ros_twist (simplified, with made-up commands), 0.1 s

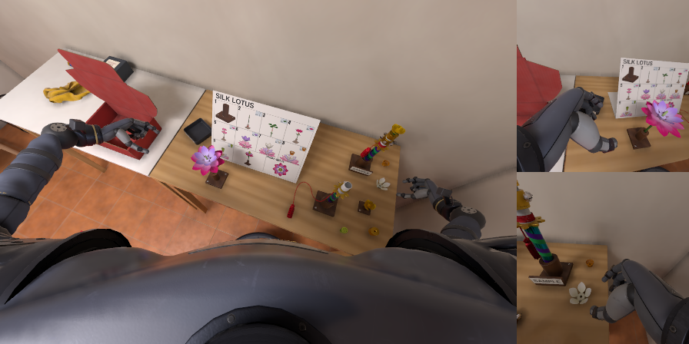R 367 -587 75, 32 44 -84, 80 -60 -1, 35, tips 15 12 125, 15 81 126, 6 44 74, -10 40 66, -22 39 59. L 486 382 236, -15 -69 -71, -98 22 0, 46, tips 15 -5 124, 15 -88 125, 6 -44 74, -10 -40 66, -21 -39 59. Base. Head 0 66. Camera 110 0 806, 41 0 -91, 0 -100 0

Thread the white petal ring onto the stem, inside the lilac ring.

right_twist: {linear: {x: 0.030, y: 0.039, z: -0.026}, angular: {x: 0.00, y: 0.00, z: 0.00}}
right_gripper: {position: 0.035}
right_thumb: {thumb_x: 0.000, thumb_y: 0.000, thumb_z: 0.000}
right_index: {index_x: 0.000, index_y: 0.000, index_z: 0.000}
right_middle: {middle_x: 0.000, middle_y: 0.000, middle_z: 0.000}
right_ring: {ring_x: 0.000, ring_y: 0.000, ring_z: 0.000}
right_little: {little_x: 0.000, little_y: 0.000, little_z: 0.000}
left_twist: {linear: {x: 0.000, y: 0.000, z: 0.000}, angular: {x: 0.00, y: 0.00, z: 0.00}}
left_gripper: {position: 0.046}
left_thumb: {thumb_x: 0.000, thumb_y: 0.000, thumb_z: 0.000}
left_index: {index_x: 0.000, index_y: 0.000, index_z: 0.000}
left_middle: {middle_x: 0.000, middle_y: 0.000, middle_z: 0.000}
left_ring: {ring_x: 0.000, ring_y: 0.000, ring_z: 0.000}
left_little: {little_x: 0.000, little_y: 0.000, little_z: 0.000}
cmd_vel: {linear: {x: 0.000, y: 0.000}, angular: {z: 0.00}}
head: {pan: 0.00, tilt: 0.00}
